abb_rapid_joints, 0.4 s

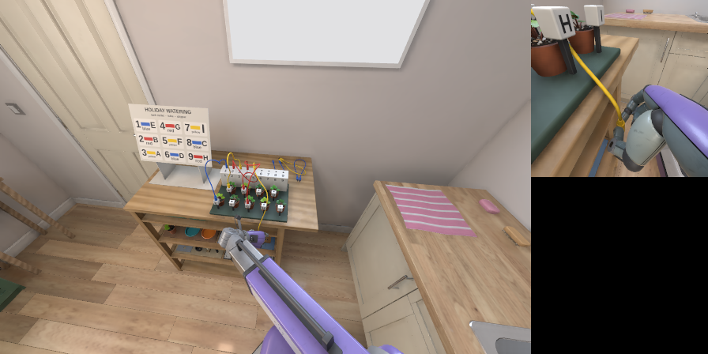R joints -57 70 98 -46 -81 162, 487 384 840, 55 16 -82, 19 -98 -6, 0, tips 18 36 104, 19 58 103, 7 33 81, -8 30 73, -17 31 64. Torso joints 700. Base. Head 18 43. Camera 34 199 1686, 70 23 -68, 31 -95 0
MoveAbsJ [-57.4,70.1,97.6,-46.4,-81.3,161.8], vmax, fine, tool0;
g_MoveTo 0.0;
Set_thumb [17.8,36.2,103.5];
Set_index [18.9,58.1,103.3];
Set_middle [6.6,33.1,80.6];
Set_ring [-8.4,29.6,73.1];
Set_little [-16.9,30.9,63.8];
Set_torso [700.2];
Set_base [0.0,0.0,0.0];
Set_head [18.3,42.6];

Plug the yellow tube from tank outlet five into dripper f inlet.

MoveAbsJ [-54.5,73.8,70.8,-42.1,-86.7,154.9], vmax, fine, tool0;
Set_thumb [19.6,49.7,96.1];
Set_index [22.1,45.3,95.4];
Set_middle [6.8,31.6,74.2];
Set_ring [-8.3,28.0,66.9];
Set_little [-15.7,31.1,58.5];
Set_base [0.1,0.0,0.0];
